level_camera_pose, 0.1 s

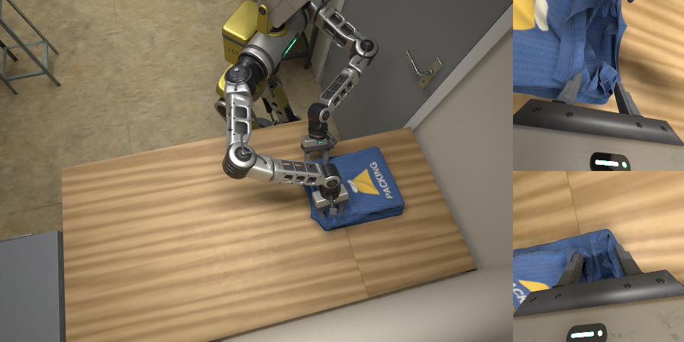R 296 1137 302, 22 92 -33, -96 13 -26, 60. L 257 1141 490, 7 81 -59, -98 -7 -21, 60. Base. Camera 1223, 2 93 38, 100 -3 0
R574784325522592467404513474060 L564785372507581441402493479060 B500500500

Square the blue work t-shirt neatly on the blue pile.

R572783325522592467404513474063 L562784372507581441403493479060
